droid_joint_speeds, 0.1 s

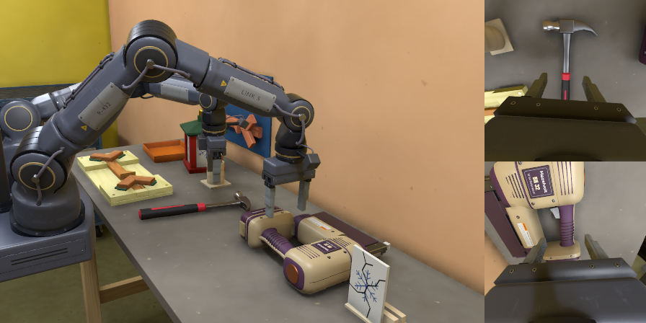R joints 24 36 2 70 -18 67 -104, 522 -438 1000, 0 5 -100, -100 4 0, 76. L joints -11 75 56 63 -71 90 -131, 519 -94 979, 2 7 -100, -28 -96 -8, 70. Torso joints 569. Base. Camera -52 -1179 1411, 50 81 -31, 85 -52 1

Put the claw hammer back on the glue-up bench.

[0.00, 0.00, 0.00, 0.00, 0.00, 0.00, 0.00, 0.31, -0.02, -0.12, 0.04, 0.05, 0.08, 0.08, 0.03, 0.36, 0.001, 0.000, 0.000, 0.00]
